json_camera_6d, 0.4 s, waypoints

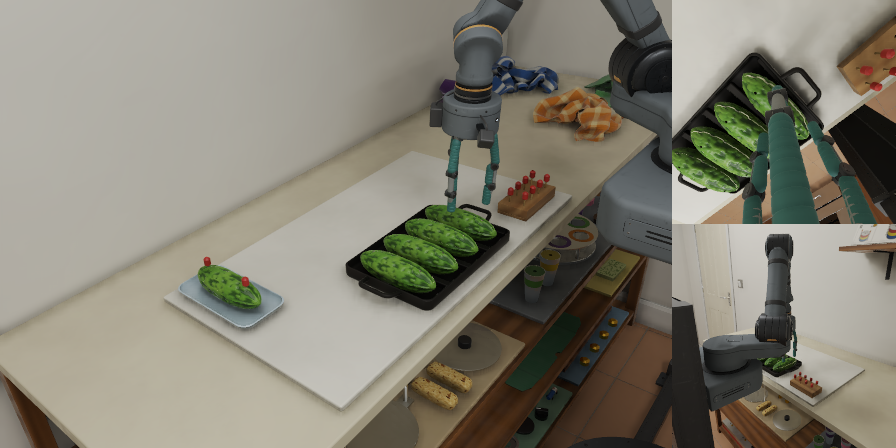R 243 -53 1198, 3 84 54, 66 -42 62, 69. Base. Camera 671, -6 -86 -51
{"arm": {"position": [0.243, -0.053, 1.198], "rotation": [-0.754, -0.333, 0.566, 0.656, -0.424, 0.624], "gripper": 0.069}, "base": [0.000, 0.000, 0.000]}

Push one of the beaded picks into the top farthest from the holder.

{"arm": {"position": [0.372, -0.086, 1.237], "rotation": [-0.753, -0.298, 0.587, 0.655, -0.418, 0.629], "gripper": 0.022}, "base": [0.000, 0.000, 0.000]}
